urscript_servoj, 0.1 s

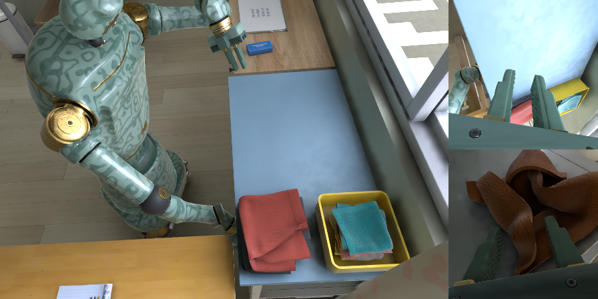R joints 63 17 -113 40 -2 -48 -34, 664 -279 513, 82 -23 -53, -26 -97 2, 48. L joints 86 37 -40 126 124 -137 29, 512 140 1012, 46 -28 -84, 88 0 48, 20. Torso joints 192. Base. Camera 677 -617 1695, -17 52 -83, 97 22 -6
servoj([1.1008, 0.2904, -1.9681, 0.6915, -0.0418, -0.8372, -0.5892]) # right
rq_move(144) # right
servoj([1.4934, 0.6411, -0.6993, 2.1930, 2.1587, -2.3836, 0.5091]) # left
rq_move(209) # left
set_torso([0.192])
set_base([0.000, 0.000, 0.0000])

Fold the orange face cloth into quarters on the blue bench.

servoj([1.1018, 0.2904, -1.9679, 0.6916, -0.0400, -0.8361, -0.5917]) # right
rq_move(162) # right
set_base([0.000, 0.000, -0.0002])
